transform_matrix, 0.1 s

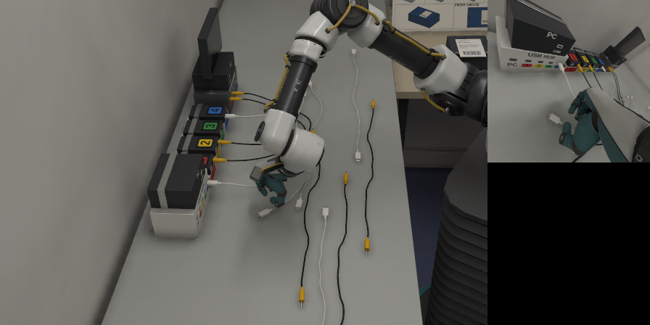R 426 -450 887, 3 -1 -100, -32 -95 0, 9, tips 18 30 106, 18 64 108, 6 43 74, -10 40 66, -22 39 59. Base. Camera 1237 204 1815, -59 -52 -62, -61 79 -8
matrix: 0.945 -0.325 0.030 0.426 -0.325 -0.946 -0.011 -0.450 0.032 0.001 -0.999 0.887; gripper: 0.009; thumb: 0.018 0.030 0.106; index: 0.018 0.064 0.108; middle: 0.006 0.043 0.074; ring: -0.010 0.040 0.066; little: -0.022 0.039 0.059
base: 0.000 0.000 0.000

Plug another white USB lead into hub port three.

matrix: 0.937 -0.350 0.015 0.412 -0.350 -0.937 -0.001 -0.446 0.014 -0.005 -1.000 0.875; thumb: 0.018 0.030 0.107; index: 0.017 0.064 0.109
